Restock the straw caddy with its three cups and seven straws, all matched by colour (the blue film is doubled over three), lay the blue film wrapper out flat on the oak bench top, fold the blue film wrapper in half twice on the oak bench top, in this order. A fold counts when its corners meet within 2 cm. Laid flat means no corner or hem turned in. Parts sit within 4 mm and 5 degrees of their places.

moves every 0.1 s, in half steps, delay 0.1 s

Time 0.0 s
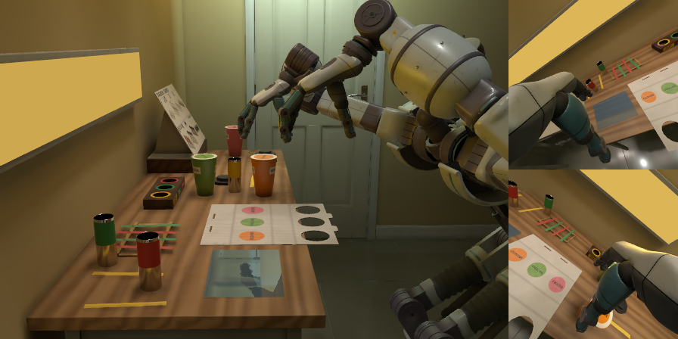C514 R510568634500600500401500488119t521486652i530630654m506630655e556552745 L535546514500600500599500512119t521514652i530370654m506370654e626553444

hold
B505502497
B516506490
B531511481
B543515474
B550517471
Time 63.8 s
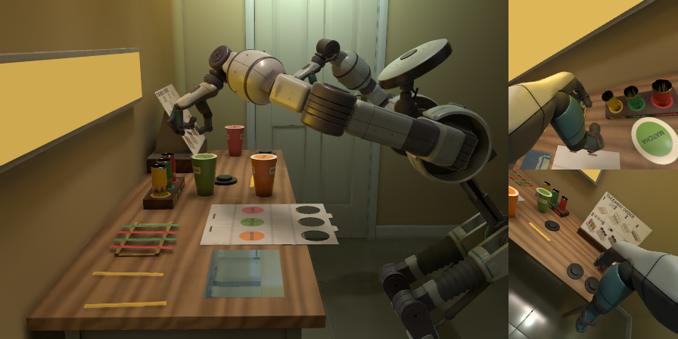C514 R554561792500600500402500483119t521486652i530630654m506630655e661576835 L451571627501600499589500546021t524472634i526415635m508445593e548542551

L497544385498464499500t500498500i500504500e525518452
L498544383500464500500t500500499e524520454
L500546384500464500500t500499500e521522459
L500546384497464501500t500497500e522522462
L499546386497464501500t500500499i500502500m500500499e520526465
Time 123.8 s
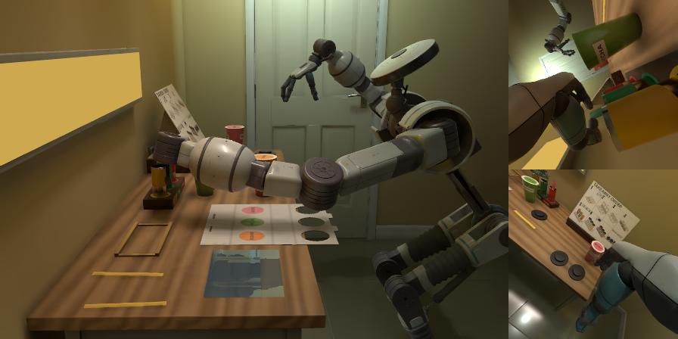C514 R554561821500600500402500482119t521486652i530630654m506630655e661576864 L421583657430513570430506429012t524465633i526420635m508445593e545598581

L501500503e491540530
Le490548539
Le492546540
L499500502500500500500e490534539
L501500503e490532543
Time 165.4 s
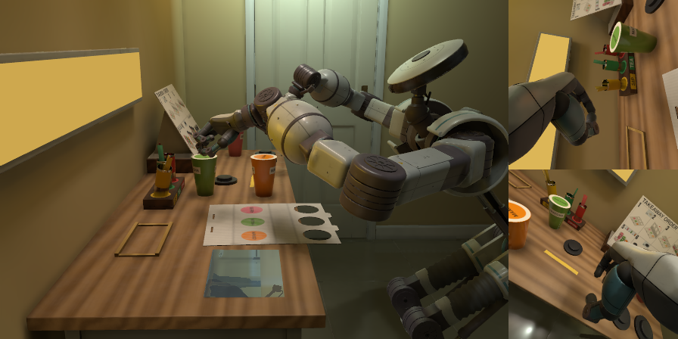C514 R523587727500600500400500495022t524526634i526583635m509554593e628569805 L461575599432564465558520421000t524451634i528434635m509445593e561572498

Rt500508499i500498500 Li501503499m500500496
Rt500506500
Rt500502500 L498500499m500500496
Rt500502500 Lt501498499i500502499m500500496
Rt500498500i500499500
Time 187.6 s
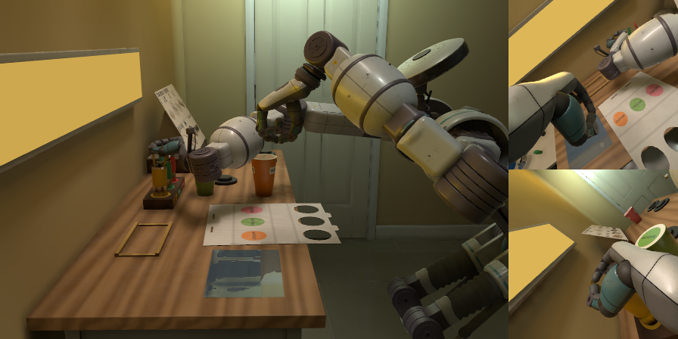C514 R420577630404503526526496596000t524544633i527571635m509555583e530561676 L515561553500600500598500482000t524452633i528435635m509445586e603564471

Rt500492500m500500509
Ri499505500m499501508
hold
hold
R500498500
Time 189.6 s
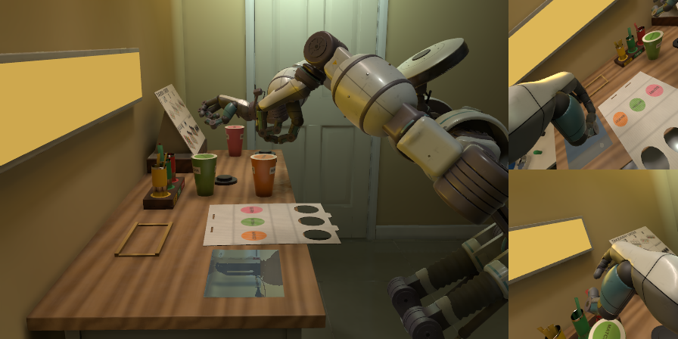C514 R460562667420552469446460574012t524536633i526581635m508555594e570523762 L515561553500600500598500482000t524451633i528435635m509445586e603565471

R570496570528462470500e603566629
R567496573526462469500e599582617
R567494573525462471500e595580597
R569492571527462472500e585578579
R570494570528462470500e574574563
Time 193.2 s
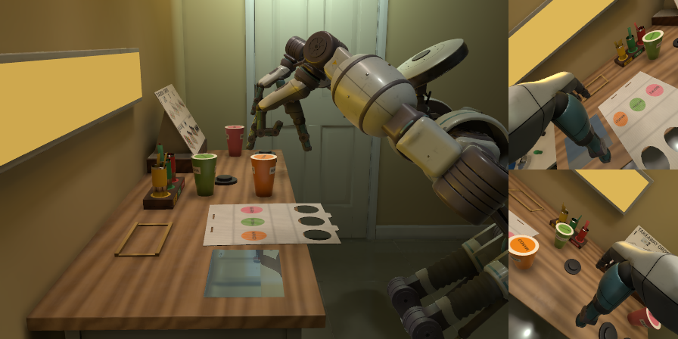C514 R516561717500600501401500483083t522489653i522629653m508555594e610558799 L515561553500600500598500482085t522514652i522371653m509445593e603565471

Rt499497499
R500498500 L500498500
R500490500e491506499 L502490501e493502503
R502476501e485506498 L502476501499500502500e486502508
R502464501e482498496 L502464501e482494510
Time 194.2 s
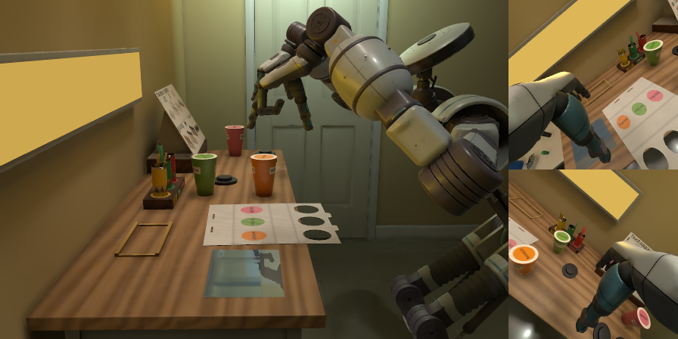C514 R516546717500600500401500483084t521486652i522627654m508555594e603553797 L516546553499600500598501483085t522514652i522371653m509445593e596560474

R500456500e490472494 L500454500e489470510
R500458500e492472495 L500458500e489472510
R500456500e490472494 L500458500e489474510
R498454499e488472493 L498456499e488472511
R497456501e488474493 L498456499e488472511
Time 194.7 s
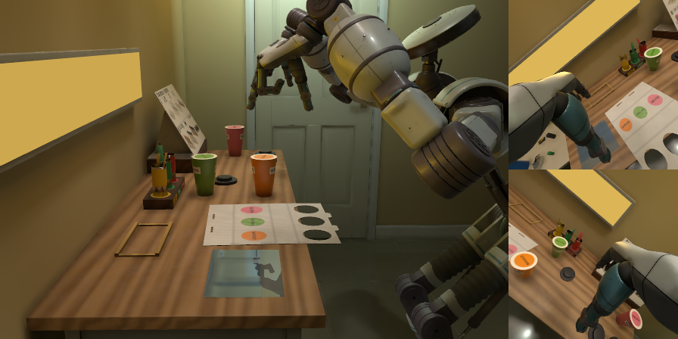C514 R516533717500600500401500483084t521486652i522627654m508555594e600546795 L516533552499600500598501483085t522514652i522371653m509445593e593552477

R497460501e489476491 L499458502e485474512
R500468500e493480493 L499468502e488480511
R500482500e494488494 L497482501e492490509
R498494499e493500496 Le493502507
R498502499e493506496
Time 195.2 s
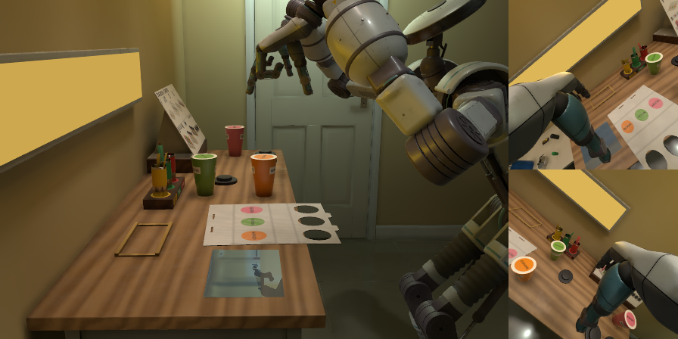C514 R516526717500600500401500483084t521486652i522627654m508555594e598542793 L515526553499600500598501483085t522514652i522371653m509445593e591549480

hold
hold
hold
hold
L500500500501500498500
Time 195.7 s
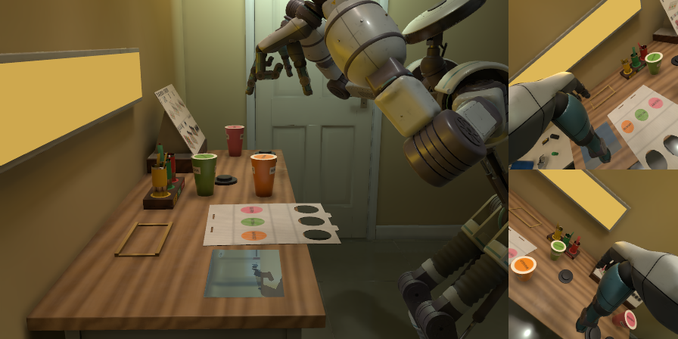C514 R516526717500600500401500483084t521486652i522627654m508555594e598542793 L515526553499600500598501483085t522514652i522371653m509445593e590549480

B500502500
B499504500
B499507500
B498509500
B498511500
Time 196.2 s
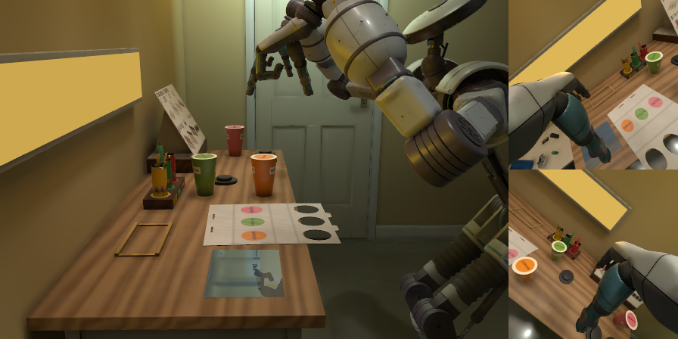C514 R516527715500600500401500483084t521486652i522627654m508555594e598542790 L516526550500600500598500483085t522514652i522371653m509445593e591549477

B497513500
B497516500
B497518500
B496520500
B496522500
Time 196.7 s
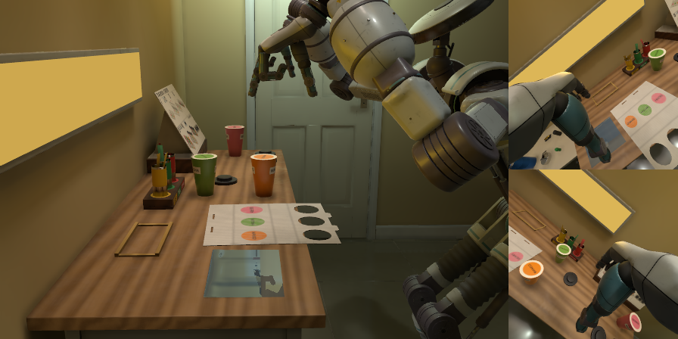C514 R518527706500600500401500483084t521486652i522627654m508555594e600542782 L517526541500600500598500483085t522514652i522371653m509445593e592549468

B496524500
B495525500
B495527500
B494529500
B494531499
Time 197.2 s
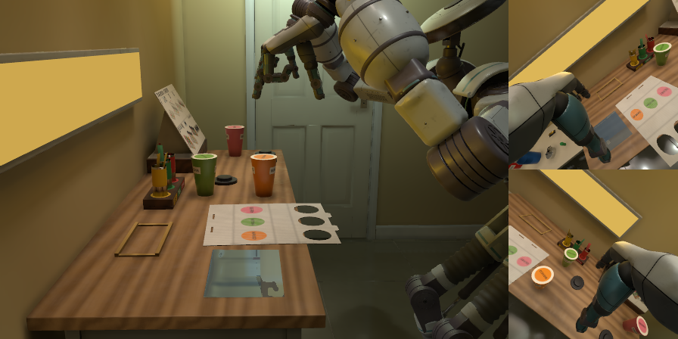C514 R520527692500600500401500483084t521486652i522627654m508555594e603542767 L520526527500600500598500483085t522514652i522371653m509445593e595549454

B494532499
B494534500
B493535500
B493536500
B493537500
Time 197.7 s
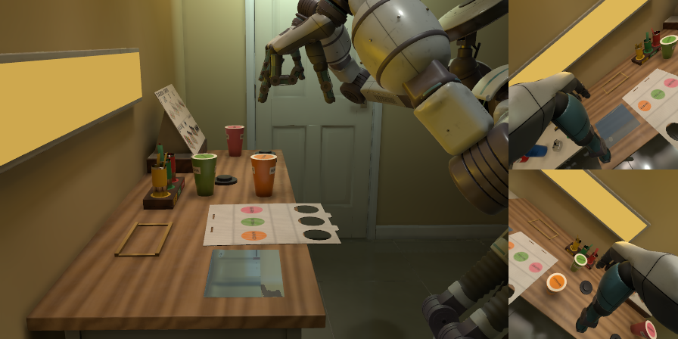C514 R524527674500600500401500483084t521486652i522627654m508555594e606542749 L523526509500600500598500482085t522514652i522371653m509445593e598549436

B493538500
B493539500
B493539500
B492540500
B492540500
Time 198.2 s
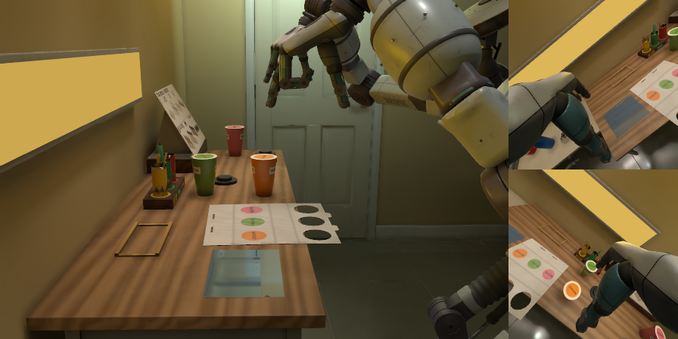C514 R528527653500600500401500483084t521486652i522627654m508555594e610542728 L527526488500600500598500482085t522514652i522371653m509445593e602549415

B492540500
B493541499
B493541499
B492540500
B492540500
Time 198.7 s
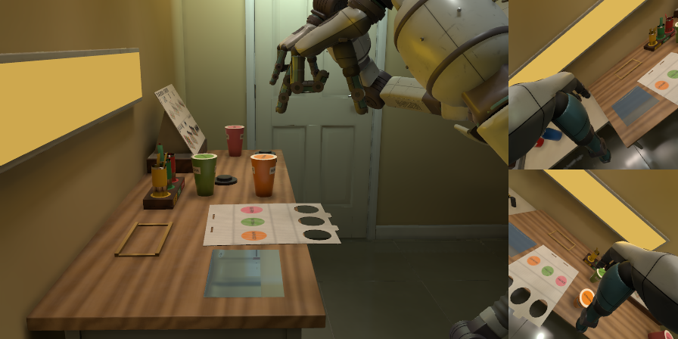C514 R532527631500600500401500483084t521486652i522627654m508555594e614542706 L531526466500600500598500482085t522514652i522371653m509445593e606549393

B492540500
B493539500
B493538500
B493538500
B493537500
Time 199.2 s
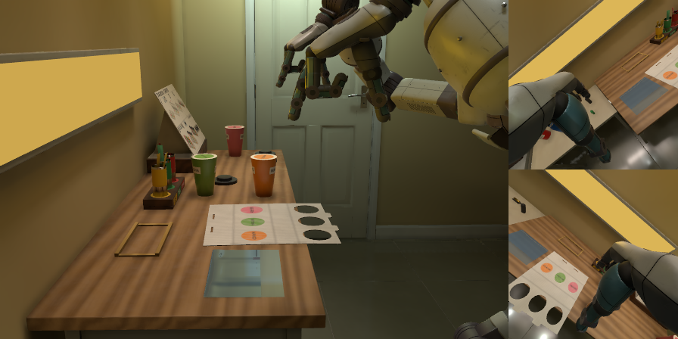C514 R536527610500600500401500483084t521486652i522627654m508555594e618542685 L535526445500600500598500482085t522514652i522371653m509445593e610549372

B493536500
B493534500
B494533500
B494532500
B494530499
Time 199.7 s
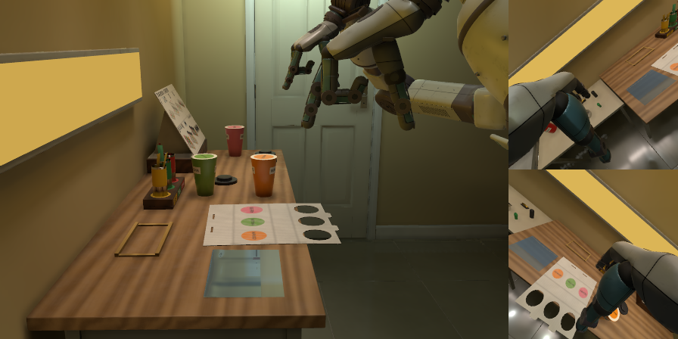C514 R539526591500600500401500483084t521486652i522627654m508555594e622542666 L538526426500600500598500482085t522514652i522371653m509445593e613549353

B495528499
B495527500
B495525500
B496523500
B496521500
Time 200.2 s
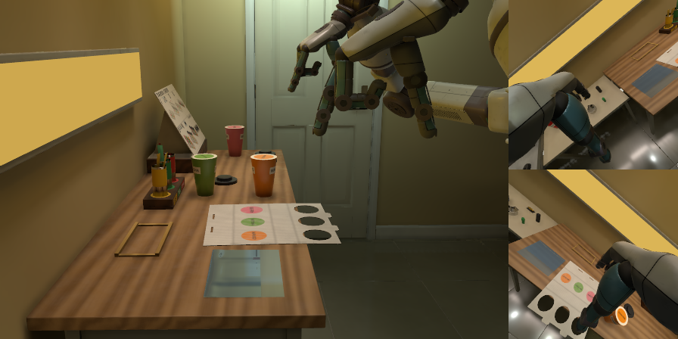C514 R542526577500600501401500484084t521486652i522627654m508555594e625542652 L541526412500600500598500482085t522514652i522371653m509445593e615549339

B496520500
B497517500
B497515500
B498513500
B498511500
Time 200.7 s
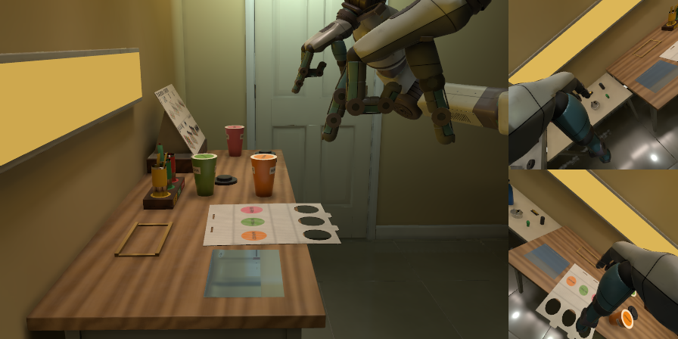C514 R544526568500600501401500484084t521486652i522627654m508555594e626542643 L542526403500600500598500482085t522514652i522371653m509445593e617549330

B498508500
B499505500
B500503500
hold
hold
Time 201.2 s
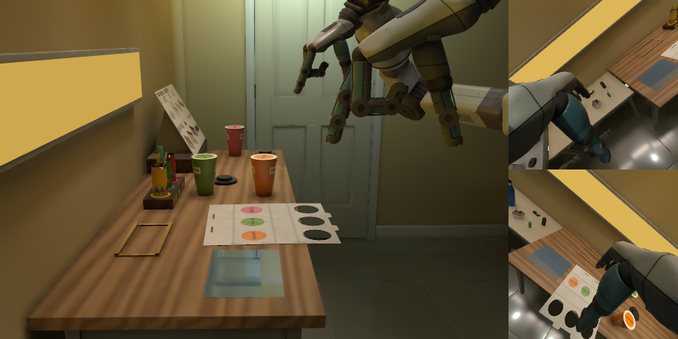C514 R544526565500600500401500484084t521486652i522627654m508555594e627542641 L543526401500600500598500482085t522514652i522371653m509445593e617549328

hold
hold
hold
hold
hold
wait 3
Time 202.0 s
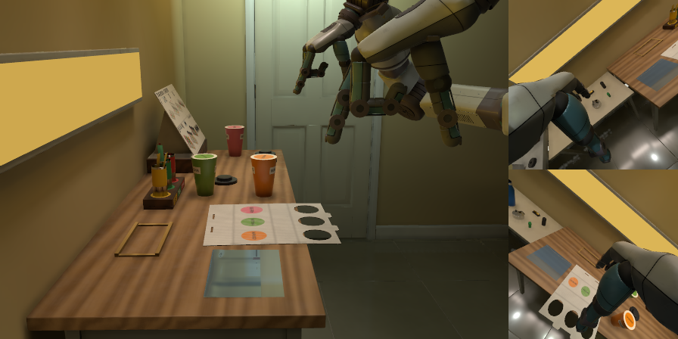C514 R544526565500600500401500484084t521486652i522627654m508555594e627542641 L543526401500600500598500482085t522514652i522371653m509445593e617549328

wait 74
R499502497498500499500
R503504492496502500500
R503506488492502497500
R503508483489504495500e507500504
R504510479486504496500e512500507
R507512474482506496500e511500505
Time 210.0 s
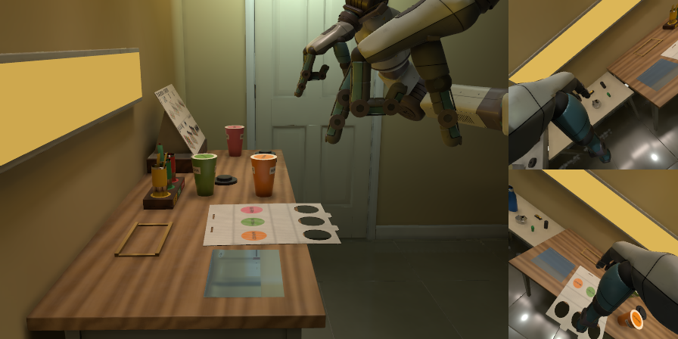C514 R545528561502600492401501486084t521486652i522627654m508555594e628542641 L543526401500600500598500482085t522514652i522371653m509445593e617549328

R509514470479506492500e512506507
R510514469478508491500e513500506
R513516464474508489500e513502506
R515514457470510488500e518504509
R518518457467512484500e518508509
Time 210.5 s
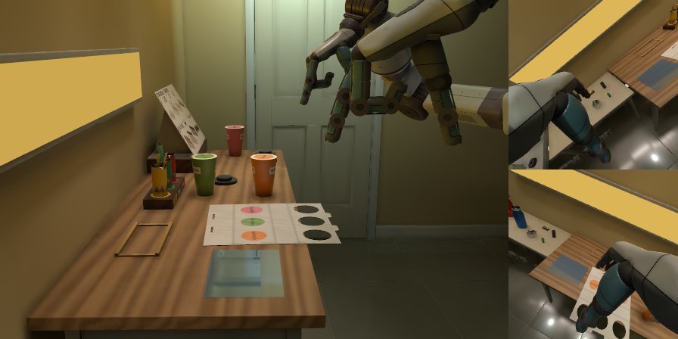C514 R548532551510595470401508493084t521486652i522627654m508555594e631543643 L543527401500600500598500482085t522514652i522371653m509445593e618549328

R519512455465514480500e520504510
R521514452463516477500e521506511
R524512451459518474500e524506510
R524508451457520471500e528506513
R525506452456522465500e528506513
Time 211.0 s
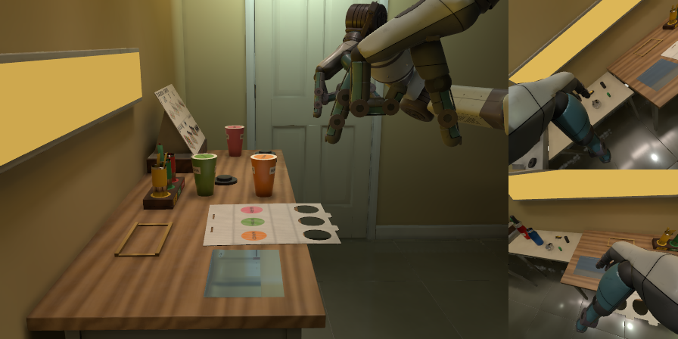C514 R554534536521575437404529502084t521486652i522627654m508555594e636544645 L543526401500600500598500482085t522514652i522371653m509445593e618549328

R525504452455522462500e528506513
R524500454454524457500e527500510
R524496458453528451500e532504513
R522494462452530449500e531500510
R519494467452530444500e531502510
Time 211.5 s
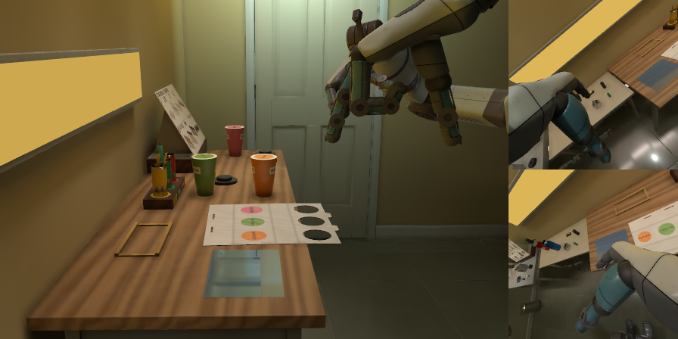C514 R561532523524530408425566502084t521486652i522627654m508555594e644545648 L543526401500600500598500482085t522514652i522371653m509445593e617549328

R513490472451530439500e533500511
R509494478452532434500
R503492483452534430500
R497492489452532425500
R490496496450532421500e531496507
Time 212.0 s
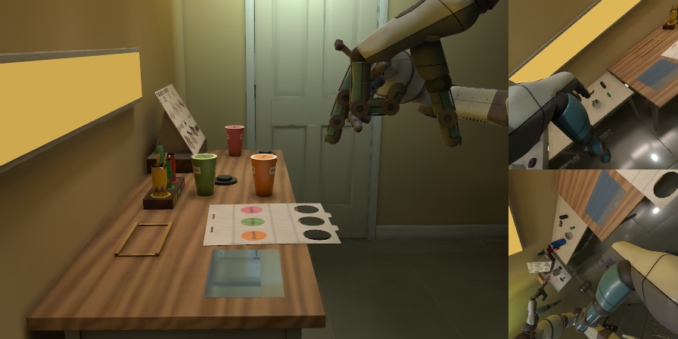C514 R562527517496478403476595480084t521486652i522627654m508555594e652546650 L543526401500600500598500482085t522514652i522371653m509445593e617549328

R485500502448534420500
R481500504449534419500
R473502509446532417500
R465502511442532416500
R455504515440534415500
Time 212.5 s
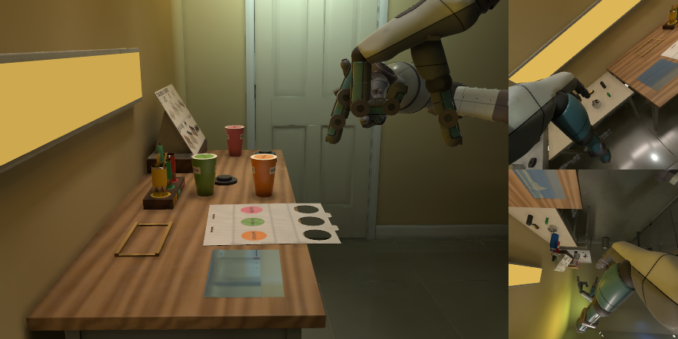C514 R553526519441458431530568433084t521486652i522627654m508555594e659546652 L543526401500600500598500482085t522514652i522371653m509445593e618549327

R450506516440534420500
R446508518440534427500
R448512519443532433500
R450516520445532437500
R452524520447532441500
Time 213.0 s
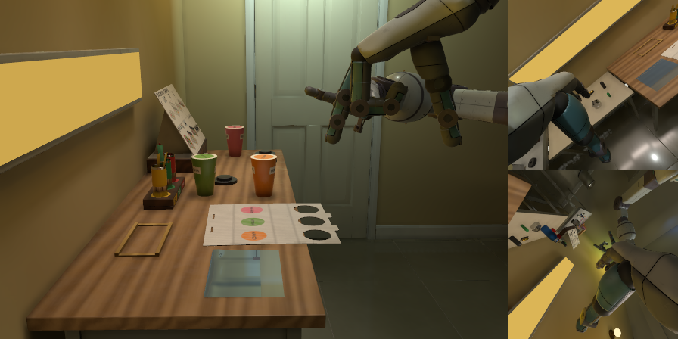C514 R537531526405486473528497404084t521486652i522627654m508555594e656547651 L543526401500600500598500482085t522514652i522371653m509445593e618549328

R458532521450530445500
R465540523451530446500
R470548521453532447500
R478554519456532446500
R486560519457530447500
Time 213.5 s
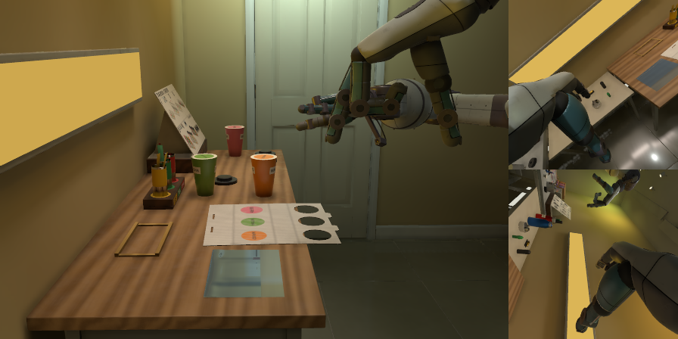C514 R528544534405531497486450415084t521486652i522627654m508555594e650552650 L543526401500600500598500482085t522514652i522371653m509445593e618549328

R492562516460530451500
R499564516463532453500
R505564515467532455500e480506494
R510564514470530458500e481506493
R516562512473528460500
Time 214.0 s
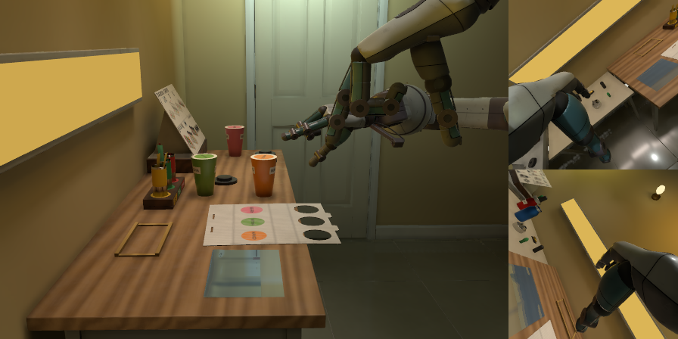C514 R529564538428569503441441446084t521486652i522627654m508555594e646556648 L543526401500600500598500482085t522514652i522371653m509445593e617549328

R519560512477528462500
R522556509479528466500
R525552509482526468500
R525548509486524470500
R526544507486524473500
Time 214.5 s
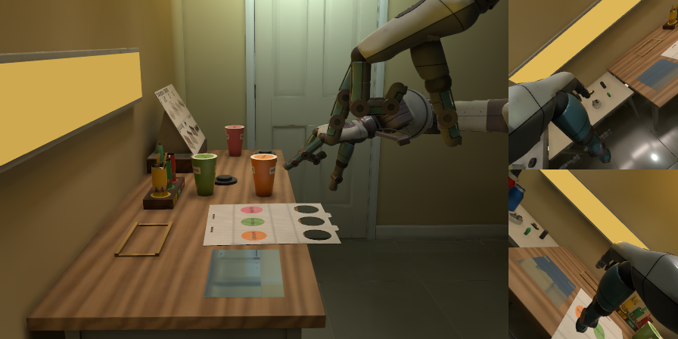C514 R536580541454589502414456474084t521486652i522627654m508555594e643559646 L543526401500600500598500482085t522514652i522371653m509445593e617549328

R526540507490522475500
R525534506492520479500
R523528505493516481500
R521524504495514482500
R518520504497512486500
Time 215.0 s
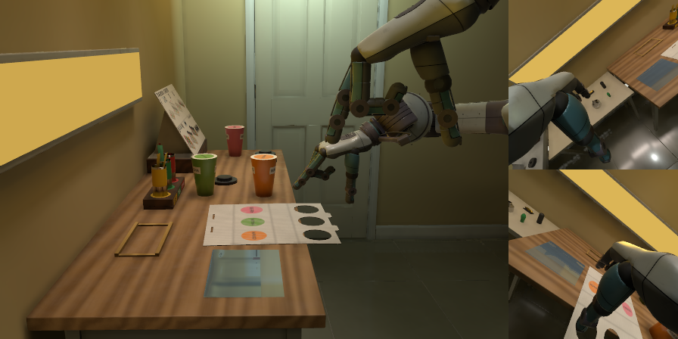C514 R544589543472596500404473493084t521486652i522627654m508555594e640561645 L543526401500600500598500482085t522514652i522371653m509445593e617549328

R514516504497510489500
R511512502498508492500
R506506501499506494500
R504504500
hold
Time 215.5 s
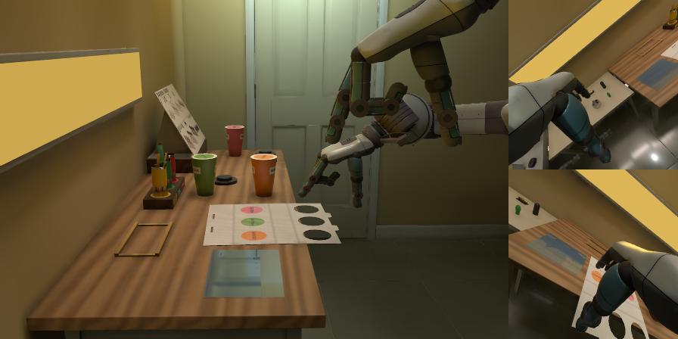C514 R547592543479598500402479500084t521486652i522627654m508555594e639562645 L543526401500600500598500482085t522514652i522371653m509445593e617549328

hold
hold
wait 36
R500502500t500506501i499499500 L494510513500502500500e505494496
R500504500t500509502i499495501 L486522529500504500500e500486500
R500506500t500512501i500493500 L474540552499508502500e484502511
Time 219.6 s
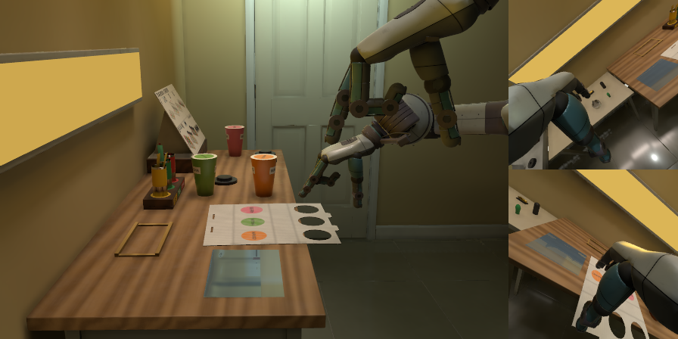C514 R547592543479598500402479500080t521489652i521624654m508555594e639562645 L542528402500600500598500481085t522514652i522371653m509445593e618548327

Rt500511501i500493500 L462558575499512502500e462522526
R499506502t500511500i500492499 L454570589497514501500e448532538
R499506502t500511500i500492500 L451574592499516502500e447536543
R500506500t500511500i500490500 L453574593498516503500
R503506499t500511500i500490500 L454574592498516503500
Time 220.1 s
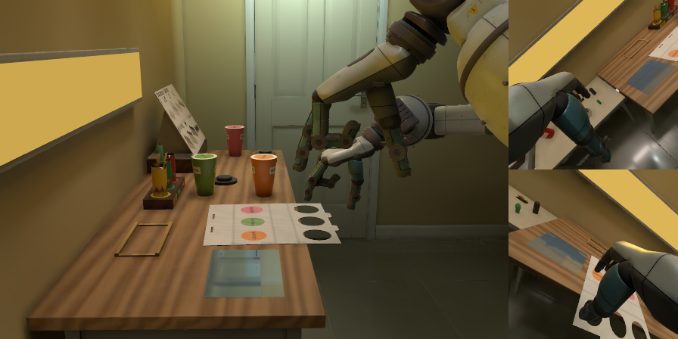C514 R547594543479598500402479500056t521507653i521611655m508555594e640562645 L531544424499600498595500469085t522514652i522371653m509445593e605555338

R502506501t500510500i500490500 L453574593498516503500
R499506502499500497500t500509500i500490500 L453574593499516502500
R500506500t500509500i500490500 L455574594499516502500
R500504500t500509500i501489500 L452572595498516503500
R502504501t500509500i500493500 L453574593498516503500
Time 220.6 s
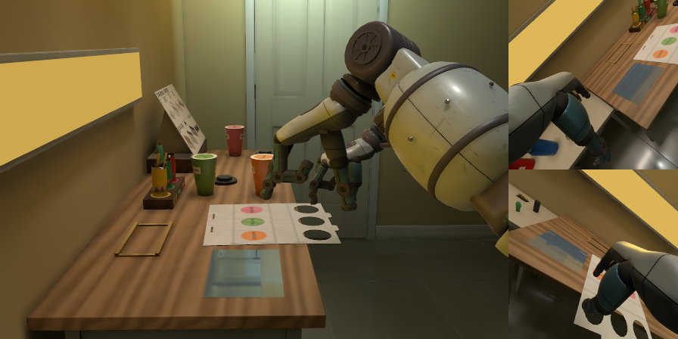C514 R547595543480598500402480500033t521521653i521595655m508555593e640563645 L519564449498600496590500456085t522514652i522371653m509445593e591566354

R502506501t500503500i500494500 L453574593500514504500
Rt500503500i500495500 L453574593500514504500
R500504500t500500499i500497500m500500499 L453574593498516503500
R500506500t500505499i501494499m500500497 L453572593498516503500
R500506500t500502500i500499500m501500500 L453574593498516503500
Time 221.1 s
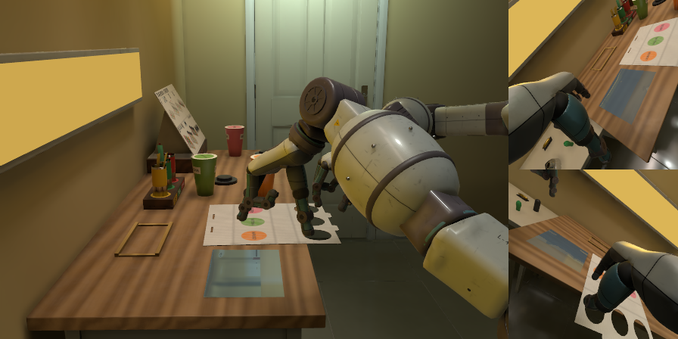C514 R547597543480598500402480500023t521527653i522587655m508555593e640563645 L507584475496600494582501443085t522514652i522371653m509445593e581576373

R502504501i500497499m501500500 L451574592500516504500
R502504501i500502500m500500502 L453574591500514504500
R500506500i500501500 L455570587498514503500
R500506500 L459562580498514503500
R500506500 L469548561501510503500
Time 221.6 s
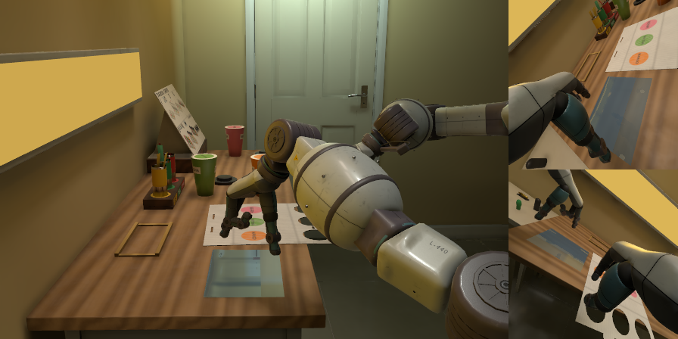C514 R547598543480598500402480500021t521529653i523586655m508555593e641563645 L494603499493600493573500432085t522514652i522371653m509445593e574583395

R503504499 L479530537501506503500e494506529
R501502498 L490512515
R501500498
L500500500502500501500
L498500499
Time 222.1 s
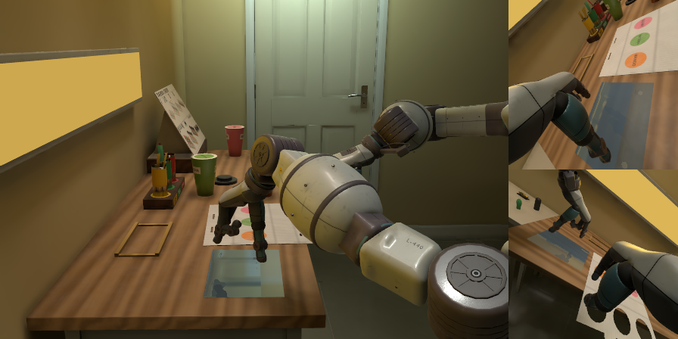C514 R547599543480598500402480500021t521529653i523586655m508555593e641564645 L491608507492599493571501429085t522514652i522371653m509445593e573583399

hold
hold
hold
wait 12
L502516501
L503534499
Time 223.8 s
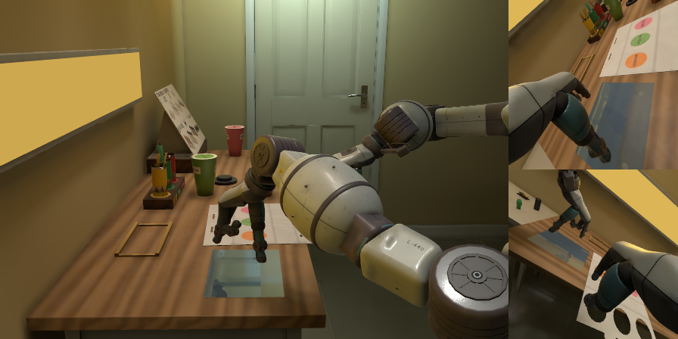C514 R547599543480598500402480500021t521529653i523586655m508555593e641564645 L491609507492599494571501429085t522514652i522371653m509445593e573584399

L503554499
L503560499
L503550499
L500530500
L500514500
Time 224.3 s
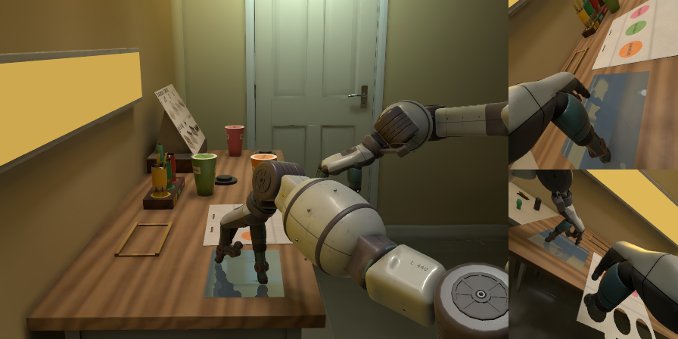C514 R547599543480598500402480500021t521529653i523586655m508555593e641564645 L491622507492599494571502429086t521514652i522371653m509445593e576591399

hold
hold
hold
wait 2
L513508491t502499501
L527508484
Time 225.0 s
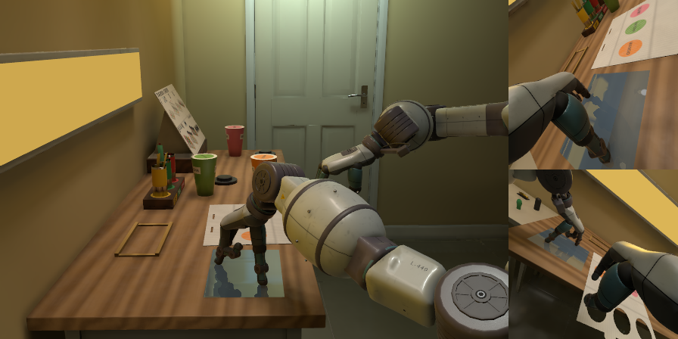C514 R547599543480598500402480500021t521529653i523586655m508555593e641564645 L491622507492599493571501429086t520514652i522371653m509445593e576591398

L545508474e519510455
L556508467
L563508464t503500500i500499499
L565508465i500500499
L563510464i500499500
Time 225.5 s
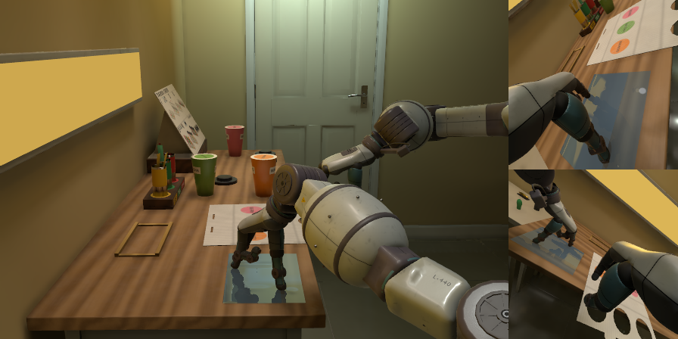C514 R547599543480598500402480500021t521529653i523586655m508555593e641564645 L505622499491599493571501429085t521514651i522371652m509445593e582594385

L560508464t503501500
L550508473t503502500i500500501
L536508480
L519508488t503499500
hold
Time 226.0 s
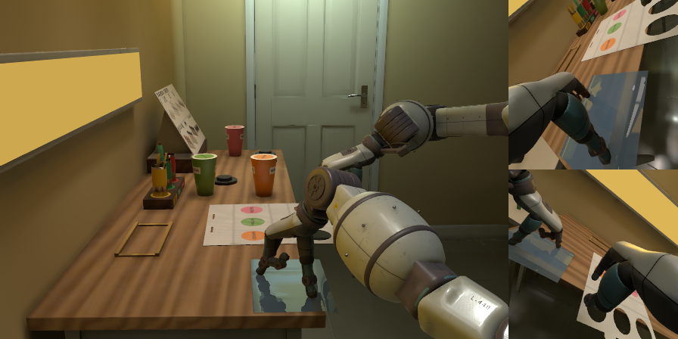C514 R548599543480598500402480500021t521529653i523586655m508555593e641564645 L517622492491599493571501429088t522516651i522370653m509445593e588596377

Lt502497501
Lt499497501
L500506500t501494502i500503501
R497504493499498502500 L500492500t500491502i500506502e498490496
R495510482497498501500 L501474498502498501500t500488502i500509502
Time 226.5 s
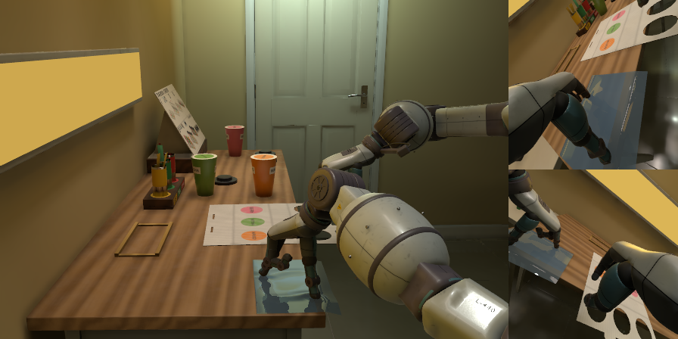C514 R547599543480598500402480500021t521529653i523586655m508555593e641564645 L517622492492599493571501429085t521514652i521372653m509445593e588595376

R493512477494500501500 L512460489508490503500t500488501i500510501
R494514472493500503500 L524456480515480502500t500489500i500510500
R493516462493498503500 L536472468521472504500t500489500i500510499
R490522451491496504500 L542490463524466503500t500489500i500510500
R488526448488496504500e473528479 L545502462526464504500t500489500i500510500
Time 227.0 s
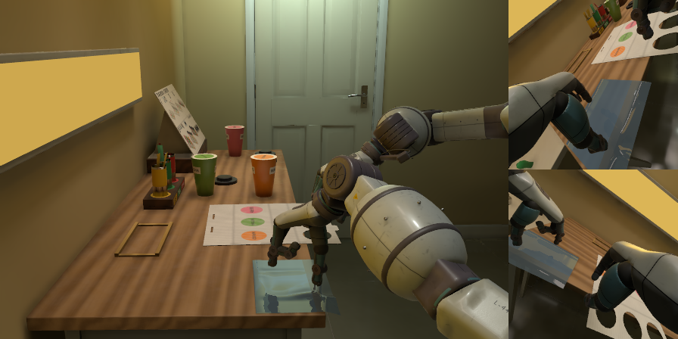C514 R545603535478597494402478500021t521529653i523586655m508555593e635570641 L523613487489599504581511443057t522495653i522389655m509445593e595598368

R487526449488498504500 L544504464526462504500t500489500i500510500
R487524449488498504500 L545504462526462504500t500490500i500511500
R489524450488498504500 L547504463526464504500t500490500i500511500
R491522459491498504500 L546504465526464504500t500491500i501511500e566538470
R491516469493498503500 L543504466523464505500t500491500i500506500e563534476
